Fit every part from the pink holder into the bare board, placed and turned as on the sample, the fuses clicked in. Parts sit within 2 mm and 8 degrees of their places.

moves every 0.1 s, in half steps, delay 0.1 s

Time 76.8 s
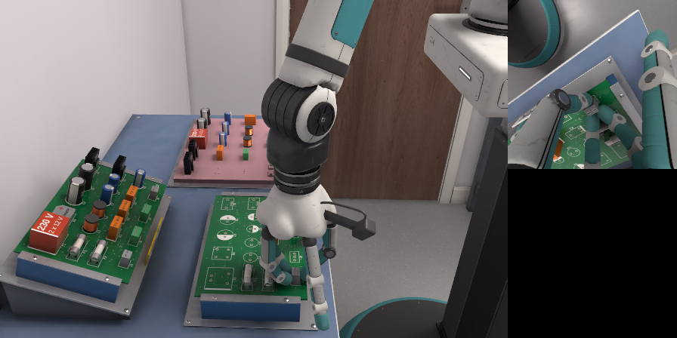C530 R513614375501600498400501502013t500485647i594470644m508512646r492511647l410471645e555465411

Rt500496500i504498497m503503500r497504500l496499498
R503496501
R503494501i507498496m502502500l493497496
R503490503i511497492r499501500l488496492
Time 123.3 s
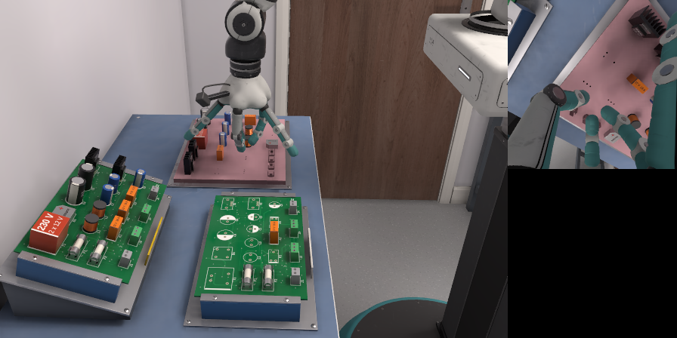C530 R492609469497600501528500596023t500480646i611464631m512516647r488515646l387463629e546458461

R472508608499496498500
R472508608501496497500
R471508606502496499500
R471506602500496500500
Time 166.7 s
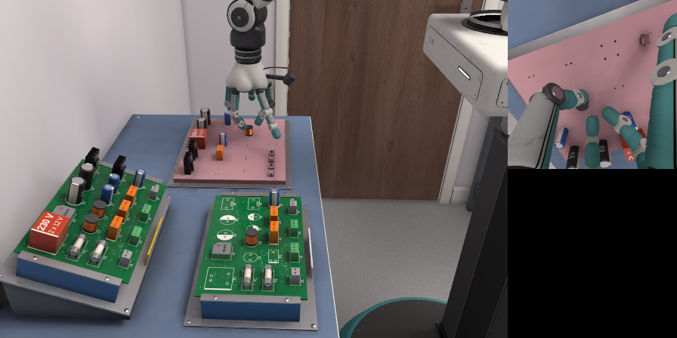C530 R495614507500600500402500481026t500479646i609465633m512517646r488517646l387463629e545466485

hold
R502498499
hold
hold
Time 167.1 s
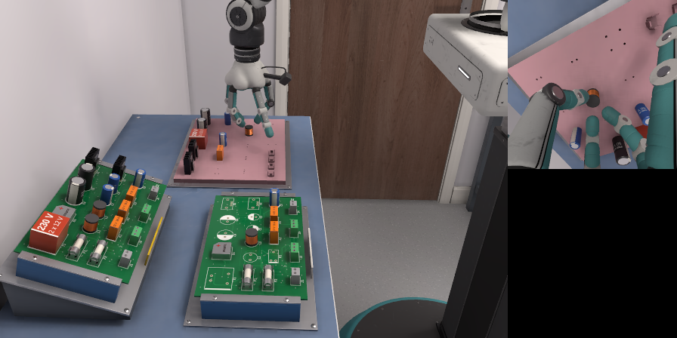C530 R495615509500600500401500487026t500479646i609465633m512517646r488517646l387463629e545467485

hold
R502498499
R501498497
hold
R502498499500502500500
hold
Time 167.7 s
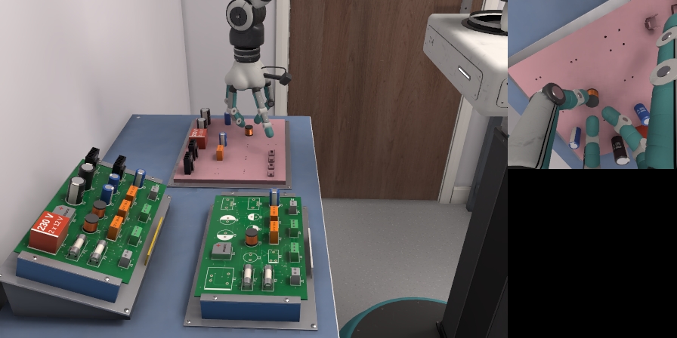C530 R495615509500600500401500487026t500479646i609465633m512517646r488517646l387463629e545467485

hold
R502510499
R504520499
R503522501
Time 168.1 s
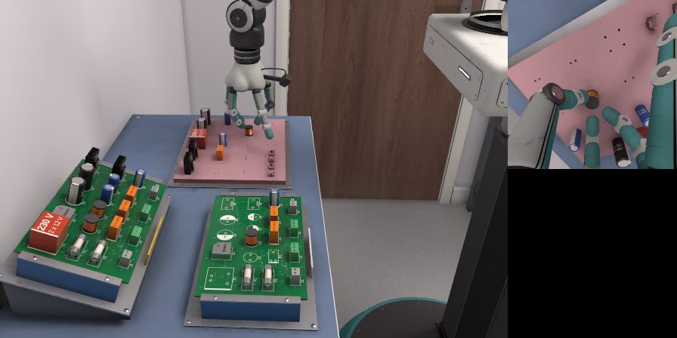C530 R495617509501600500401501487026t500479646i609465633m512517646r488517646l387463629e544468485

R503518501
hold
R502500499
R502498499t500501500m499499500r500499500
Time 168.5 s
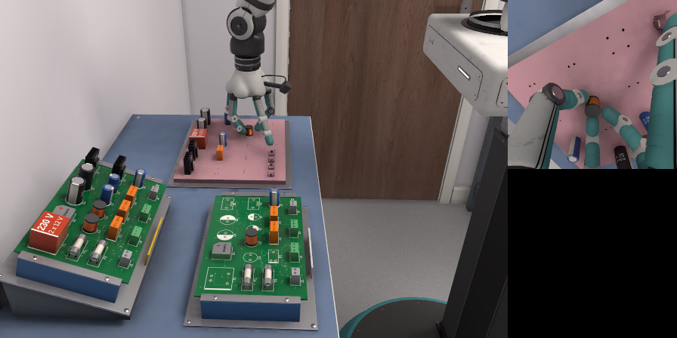C530 R495620509501600500401501487026t500479646i609465633m512517646r488517646l387463629e543470486

Rt500505500m498496500r502497500
hold
Rt500505500m497496500r502497500
Rt500505500m497496500r503497500
Rt500499500m499500500r501498500
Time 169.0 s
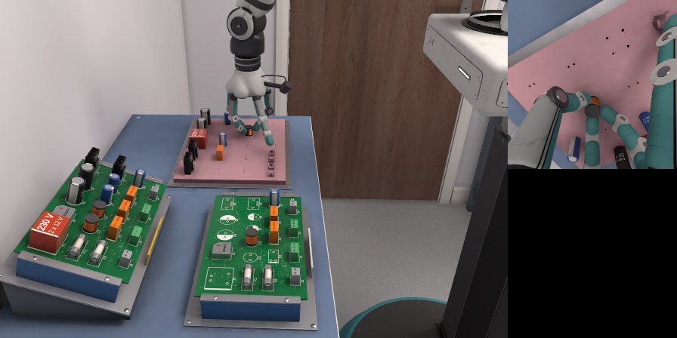C530 R495620509501600500401501487018t500484647i609465633m510514647r490514647l387463629e543470486

Rt500505497i503499497m497496497r502497498l501500501
Rt500510493i500500499m494492494r505493495l505502504
Rt500515491i497501502m493490493r507491493l506502505
Ri495501504l506502505
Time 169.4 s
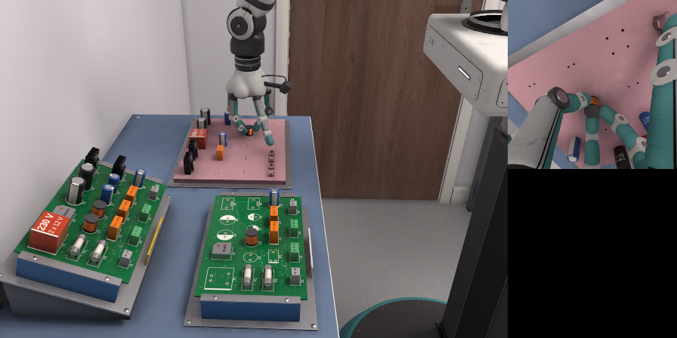C530 R495620509501600500401501487015t500485646i607465635m509513646r490513646l390464631e543470486

Rt500513493i496501503l506502505
Rl506502505
Ri499501501l506502504
R502496499l506502504
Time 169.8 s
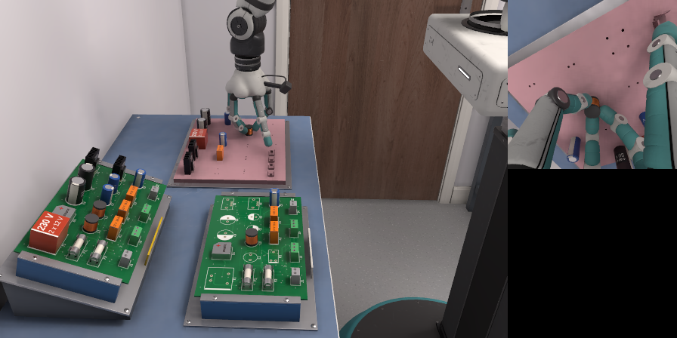C530 R495620509501600500401501487015t500485646i600467640m509513646r491513646l396466636e543470486

R501480497l507502504
R502462488l507502504
R502450463i499500500l507502504
R503450432l506502503
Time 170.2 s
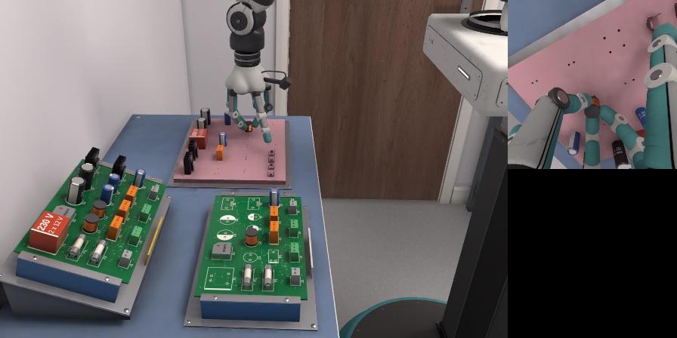C530 R495616508500600500401500488015t500485646i600468640m509513646r491513646l404469641e544467485

R502462411l505502503
R502476400i496501502
R502484396i495502503
R504488395
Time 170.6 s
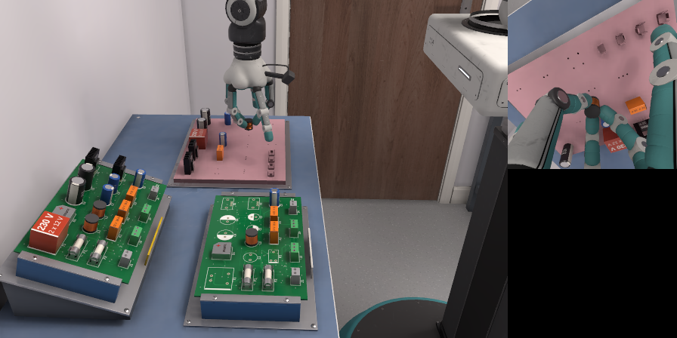C530 R495608490500600500401500488015t500485646i598468641m509513646r491513646l410471645e547459474

R504488395i495501502
R505488397
R503488398i497501501
R505490397t500512493i497501501r506491494
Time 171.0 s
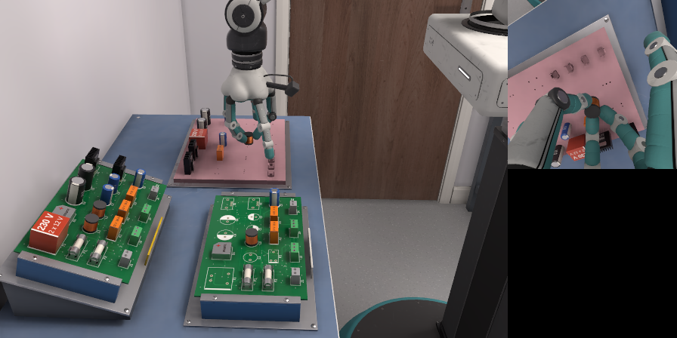C530 R496605464500600501401501488015t500485646i591470644m509513646r491513646l411471645e549455458

R503488398
R503488398
R503488398
R503488398
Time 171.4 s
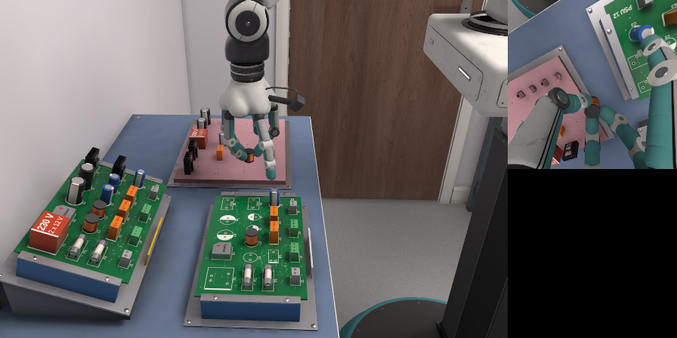C530 R496603441500600501401501488015t500485646i589471645m509513646r490513646l411471645e550454446

R503488398498500501500
R505488397
R505488397
R504488400
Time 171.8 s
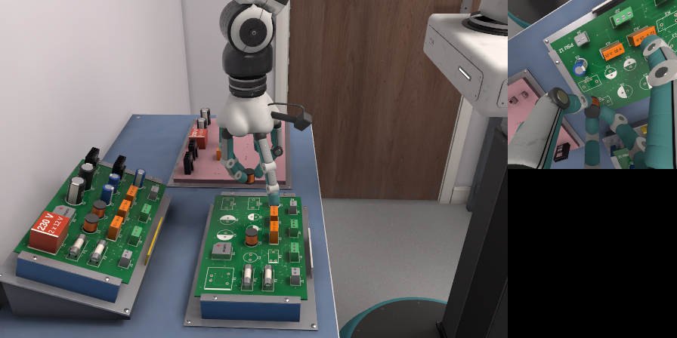C530 R496601418500600501401500488015t500485646i589471645m509513646r490513646l411471645e552455435

R503490398
R504498400
R503518409
R502536424
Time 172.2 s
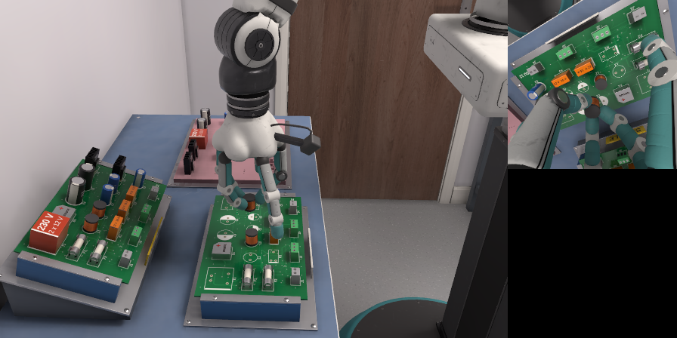C530 R497600396500600501401500488015t500485646i589471645m509513646r490513646l411471645e553459424

R502548456
R503548486
R503530501
hold
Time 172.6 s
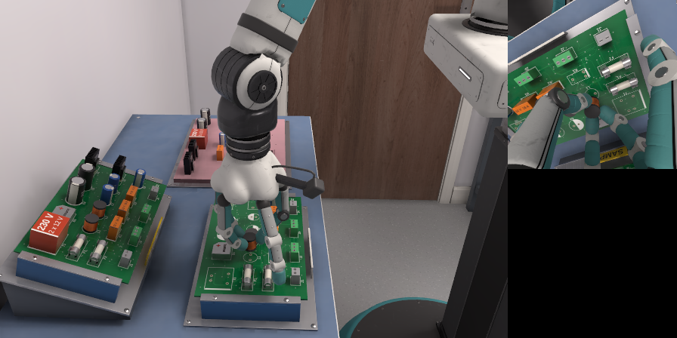C530 R497611387501600501401501488015t500485646i589471645m509513646r490513646l411471645e549466419

hold
hold
R503498501
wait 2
R501500504
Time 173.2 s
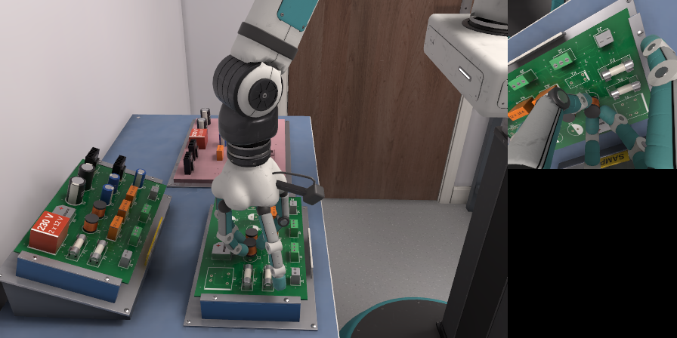C530 R497611387500600500401500488015t500485646i589471645m509513646r490513646l411471645e549466419

R501502504
hold
R503502501
R503502501
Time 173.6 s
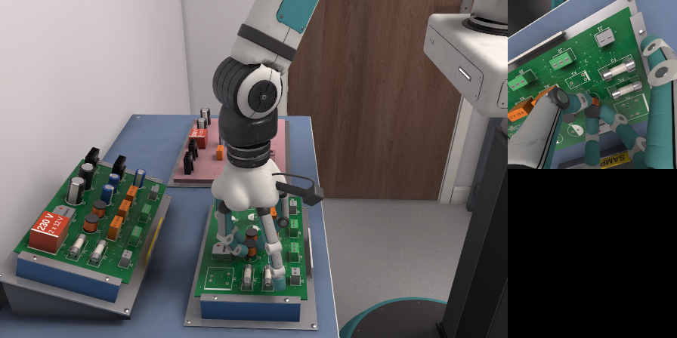C530 R497612388500600500401500488015t500485646i589471645m509513646r490513646l411471645e548466419

R503504501
R501504502
hold
hold
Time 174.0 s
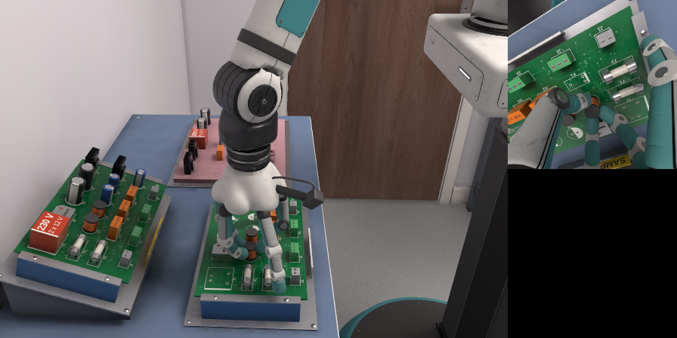C530 R497613387500600500401500488015t500485646i589471645m509513646r490513646l411471645e548467418

R503498501
hold
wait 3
R503498503
hold
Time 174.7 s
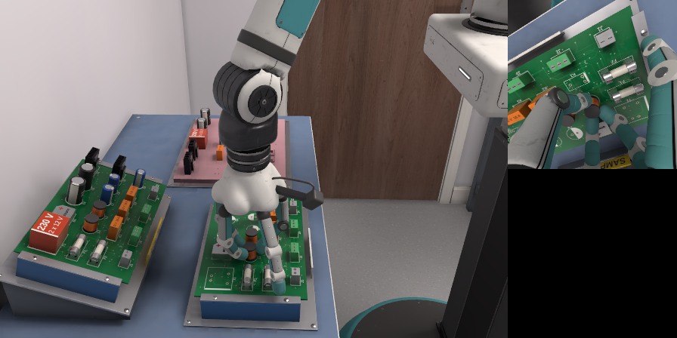C530 R497613387500600500401500488015t500485646i589471645m509513646r490513646l411471645e548467418

R501496504
hold
hold
R503500501t500509495m495492495r505493496
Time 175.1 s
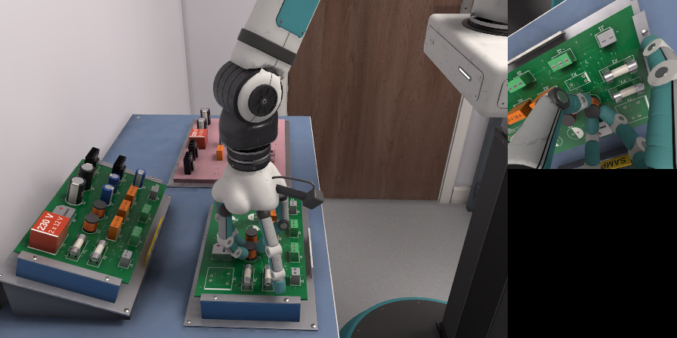C530 R497613388500600500401500487015t500485646i589471645m509513646r490513646l411471645e548467418

R503502501t500503499m498497499r502498499
Rt500499500m500501500r500501500
hold
Rt500499499m501501499r499501499
R501498502
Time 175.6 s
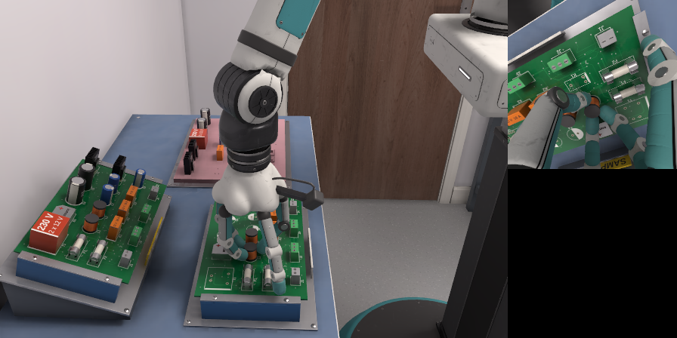C530 R497613388500600500401500488018t500483646i589471645m510514646r490514646l411471645e548467418

Rt500498500i502500499m502502500r499502500l498499499
R501496502t500498500
R501494502m501501500r499501500
R501490502t500498500i510496495m500501500l489496494
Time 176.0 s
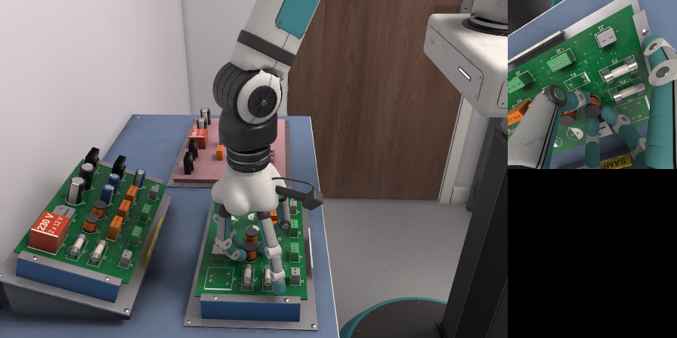C530 R497613388500600500401500488022t500481646i590471644m512516646r489516646l409470644e548467418

R500474506i512496493m500501500r500500501l486495491
R500460517t500500501i520493486m500500501l480494486
R494458545500502500500t500501500m500499500r500501500
R488468573500504500500t500506498i508498494m497496498r502497498l494498495
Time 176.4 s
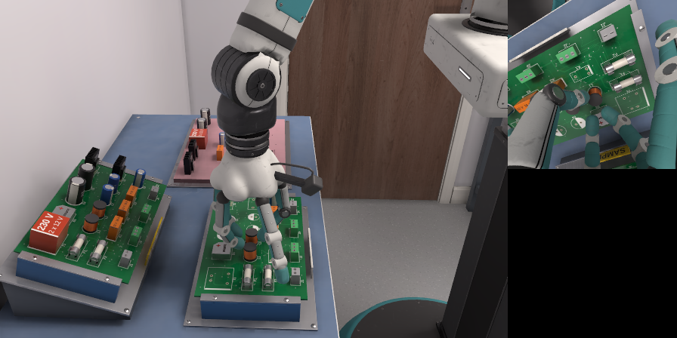C530 R496606392500600500401500488023t500481646i609465633m512516647r488516646l390464632e550462422

R485484592500506500500t500501500i504499496m499499500r500499500l497499497
R483498599500506500500t500499501
R481506600500506500500i502499498
R483510599l497499497
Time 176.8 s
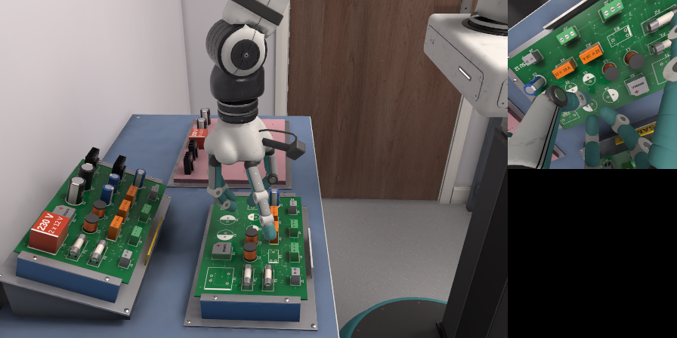C530 R492605413500600499400500492021t500482647i612464629m511515646r489515646l389464631e548460433

R484510601501504502500
R484510601501506502500
R484510601502506499500
R483510599502506499500
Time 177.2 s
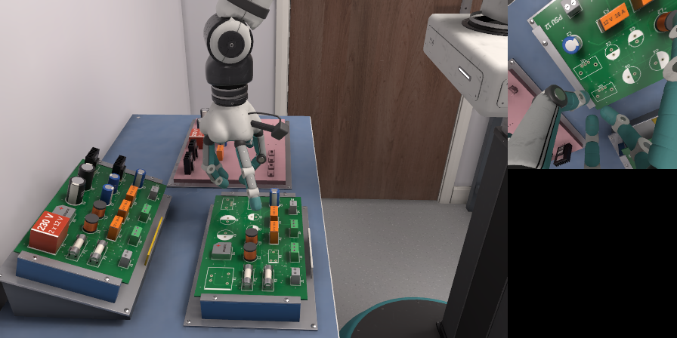C530 R488608434500600499400500496022t500481647i613463629m511515647r488515646l389464631e544461444

R483508599500506500500
R484508601501506502500
R482510602503506501500
R483510599502504499500
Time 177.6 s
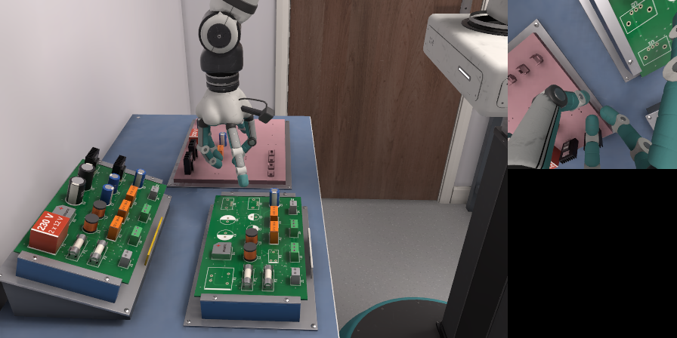C530 R483610456500600500400500500022t500481647i613463629m511515647r488515646l389464631e541463456

R482510597500504500500
R485510592501506502500
R487510576
R492510557502502499500
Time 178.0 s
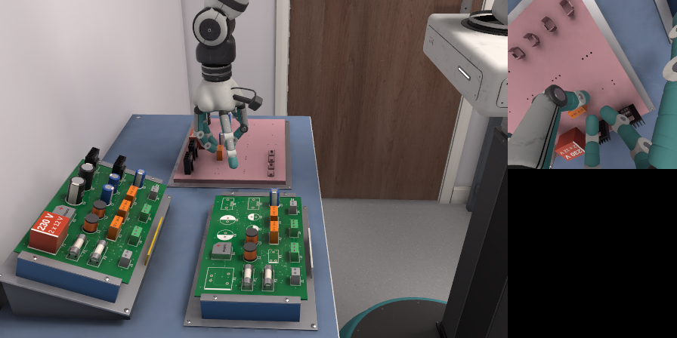C530 R479613475500600499400500504022t500481647i613463629m511515647r488515646l389464631e538467466

R496506529502502499500
R499502509
hold
hold
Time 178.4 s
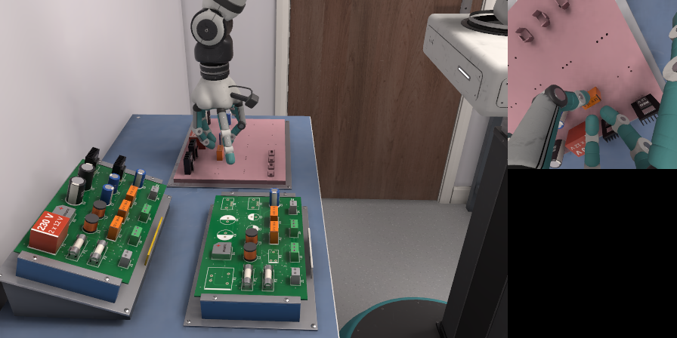C530 R479614479500600500400500504022t500481647i613463629m511515647r488515646l389464631e538469468

hold
hold
R503506501
R503516501
R503520501
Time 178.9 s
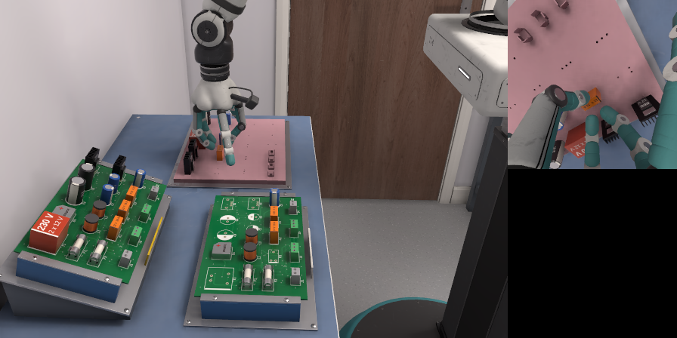C530 R479615479500600500400500504022t500481647i613463629m511515647r488515646l389464631e537469468

R502516499
R502510499
hold
hold
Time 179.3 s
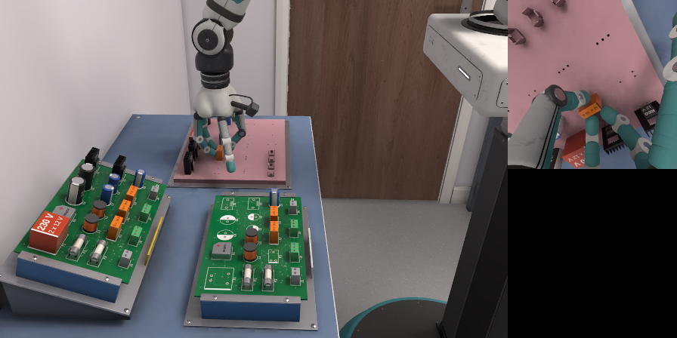C530 R479619479500600500400500504022t500481647i613463629m511515647r488515646l389464631e536472468

Rt500502500m499499500r501499500l498499498
Rt500505500m497496500r503497500
Rt500505500
Rt500506500m497496500r503496500
Rm497495500r503496500
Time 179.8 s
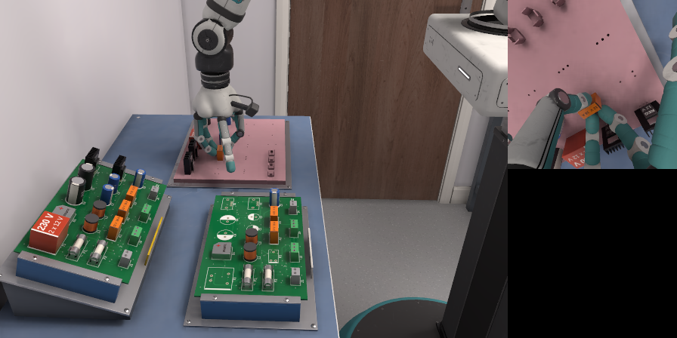C530 R479619479500600500400500504014t500486647i613463629m509512647r491513647l388463630e536472468

R503498501t500502499m499499499r500499500
Rt500506496i498501502m497495496r503496497l500501500
Rt500512492i496501504m494491493r505492494l503501503
Rt500515490i494502505m492489492r507489492l506502505
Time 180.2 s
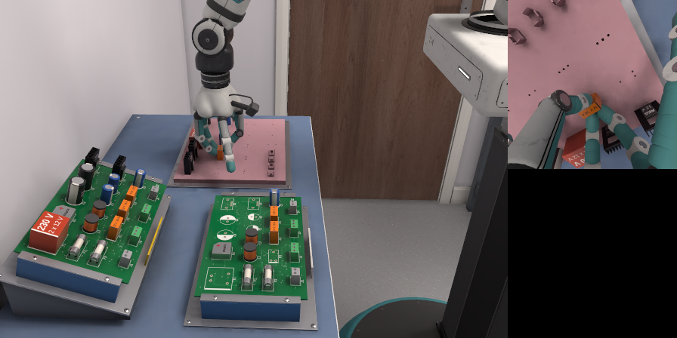C530 R479618479500600500400500504012t500487647i612464629m508511647r492512647l389464631e536472468

Rt500514491i494502505m493489493r506490493l507502506
Ri494502505l507502505
Rt500513492i494502505l506502505
Ri494502504m494489493l505502504
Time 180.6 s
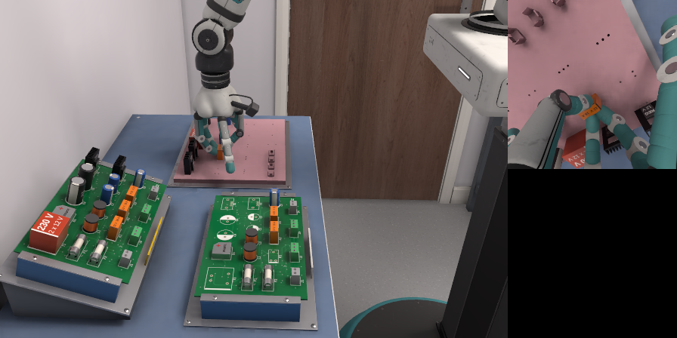C530 R479619479500600500400500504010t500487646i605466636m507511646r492511646l398467638e536472468

R503494501i494502504l505502504
R503478497i494502504l502501501
R506460487i493502504
R515452457i493502504m495489493
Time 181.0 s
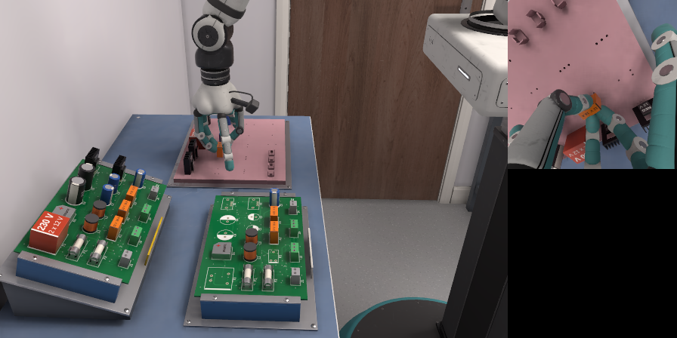C530 R479616478500600500400500505010t500487646i598468640m507511646r492511646l402469641e537470468

R523452427i493502504l497499498
R530462407i494502503
R531476398
R532484395
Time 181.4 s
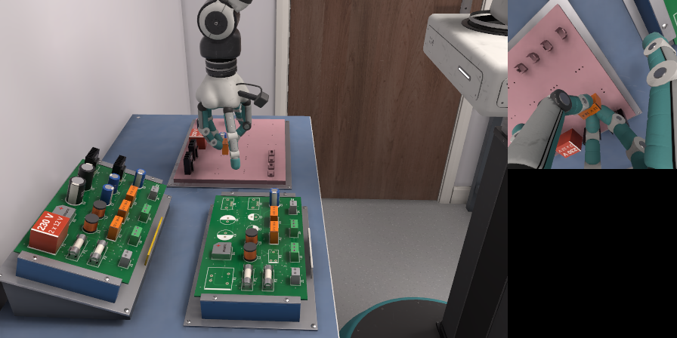C530 R484607462500600501400500505010t500487646i590470645m507511646r492511646l403469642e542462460

R532486395
R533486397497500499500
R533486397
R533486397
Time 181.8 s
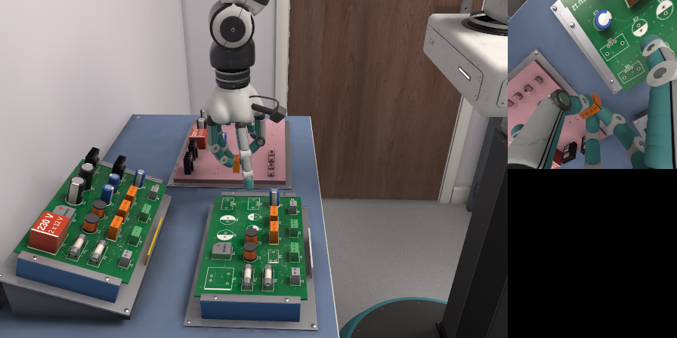C530 R491604435500600500400500505010t500487646i589471645m507511646r492511646l402469642e548457445

R533484397
R533484397
R532486395
R532488395
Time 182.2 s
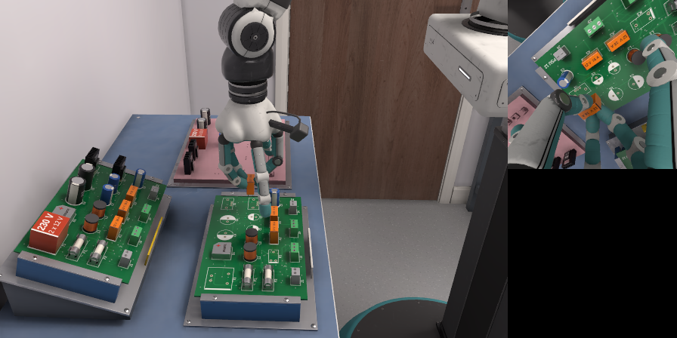C530 R498601412501600501400500505010t500487646i589471645m507511646r492511646l402469642e553455433

R533490397499500498500
R532506401m496488493r505490494
R528524412
R517542444
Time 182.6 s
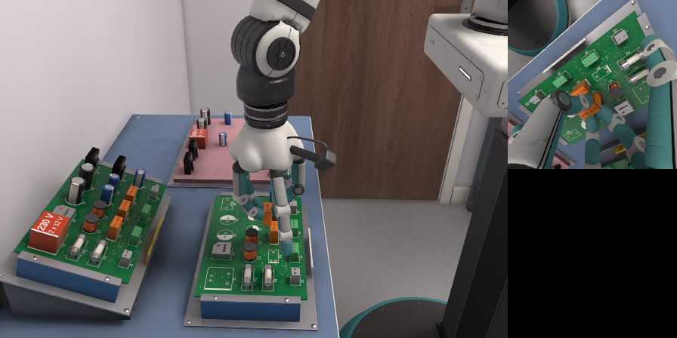C530 R504602393501600501400501505010t500487646i589471645m507511646r492511646l402469642e556456425

R508548477
R504532499
hold
hold
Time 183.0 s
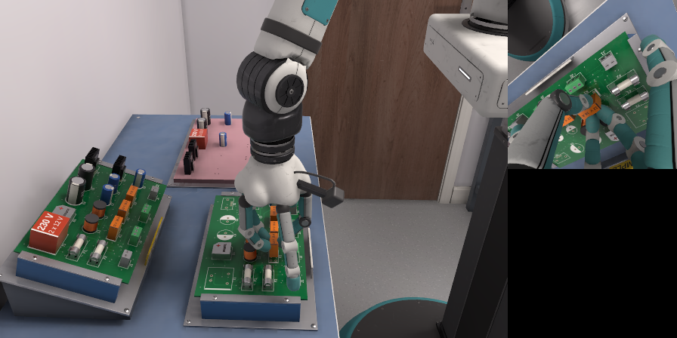C530 R505610387502600501400501505010t500487646i589471645m508510646r492511646l402469642e552462418

hold
R503500501500502500500
R503502501
R503502501
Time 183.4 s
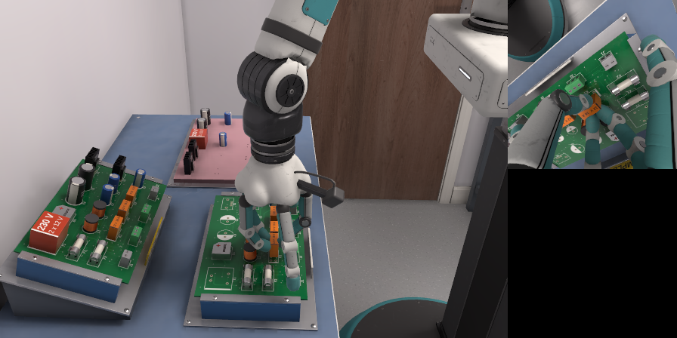C530 R506610387502600501400502506010t500487646i589471645m508510646r492511646l402469642e552462418

R501502502
R501502504
R501502504
R503502501
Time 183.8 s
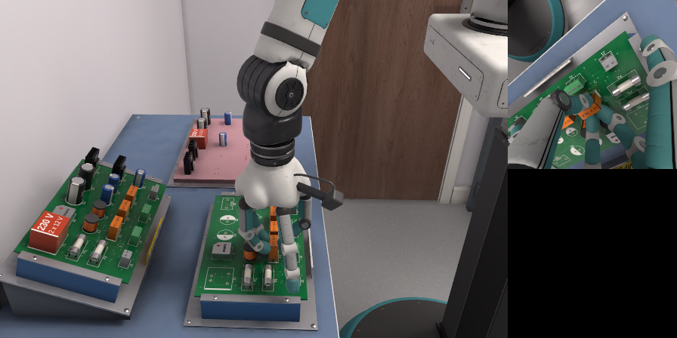C530 R506611387502600500400502506010t500487646i589471645m508510646r492511646l402469642e552463418

R503504501
hold
hold
hold
